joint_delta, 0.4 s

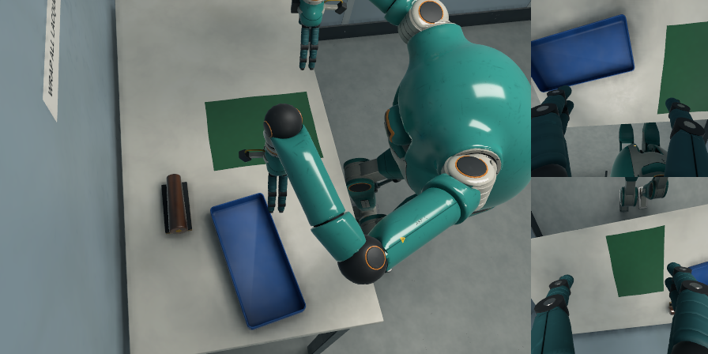R joints 117 70 -46 113 117 -116 -11, 399 -178 283, 0 -1 -100, 0 100 -1, 126, tips 0 -75 146, 12 74 147, -12 74 147. L joints 110 63 -52 100 -79 110 -25, 493 175 212, 0 0 -100, 0 -100 0, 126, tips 0 75 145, 12 -74 147, -12 -74 147. Torso joints 389. Base. Camera 589 675 1197, -7 -45 -89, -100 5 5

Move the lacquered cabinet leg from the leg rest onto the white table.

R503498500502502500504500 L499503502504502500501500 B557459537
